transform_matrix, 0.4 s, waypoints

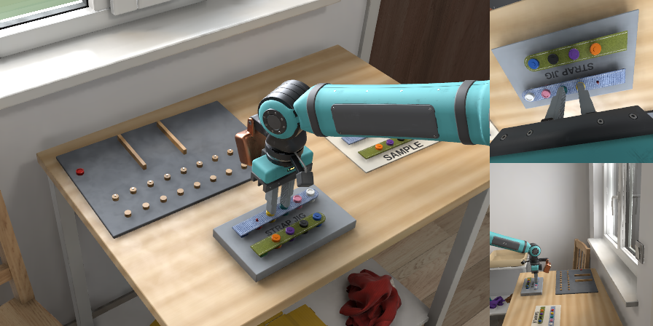R 547 5 57, 0 -1 -100, 30 95 0, 24. Base. Camera 91 809 923, 43 -64 -64, -81 -59 4
matrix: -0.954 0.298 0.003 0.547 0.298 0.954 -0.005 0.005 -0.005 -0.004 -1.000 0.057; gripper: 0.024
base: 0.000 0.000 0.000

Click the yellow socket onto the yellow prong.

matrix: -0.954 0.298 0.000 0.552 0.298 0.954 0.005 0.017 0.002 0.004 -1.000 0.062
